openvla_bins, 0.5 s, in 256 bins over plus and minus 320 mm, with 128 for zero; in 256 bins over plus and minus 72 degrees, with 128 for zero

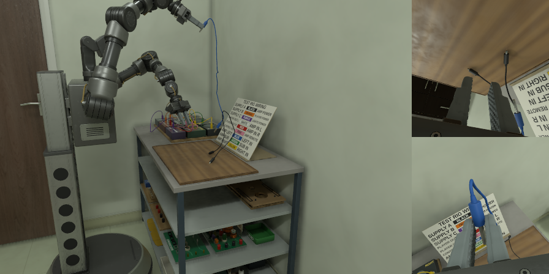R -21 -529 1412, 83 53 17, 2 26 -96, 14. L -104 -74 1571, 40 89 -22, 78 -20 59, 22. Base. Camera 501, 0 -97 -26

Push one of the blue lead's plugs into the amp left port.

127 125 127 127 130 125 0 128 128 128 128 128 128 50 128 128 128
